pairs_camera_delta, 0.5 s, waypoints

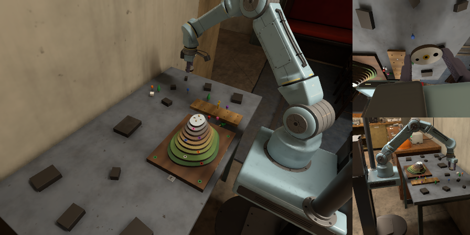R 62 -243 1072, -5 76 64, 29 -61 74, 57. Base. Camera 1445, 5 -77 -64

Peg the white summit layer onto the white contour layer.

position x=+5 y=+132 z=-160 rotation rx=-0.8 ry=+6.8 rz=+6.0 grip=-10 | base forward=+0 left=+0 turn_left=+0.0
